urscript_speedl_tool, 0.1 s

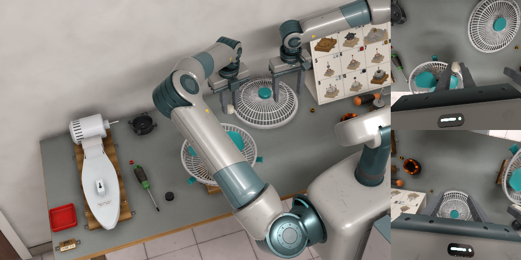R 212 1301 1245, 0 100 -1, -96 0 -30, 75. L 13 1300 1196, 0 100 1, 90 0 43, 29. Base. Camera 1502, -6 76 65, 100 8 0

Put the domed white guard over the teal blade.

speedl(in_tool([-0.238, 0.025, 0.062, 0.05, -0.07, 0.00]), a=5) # right
rq_move(106) # right
speedl(in_tool([-0.072, -0.123, -0.012, 0.01, 0.01, -1.34]), a=5) # left
rq_move(255) # left
set_base([0.000, 0.000, 0.00])
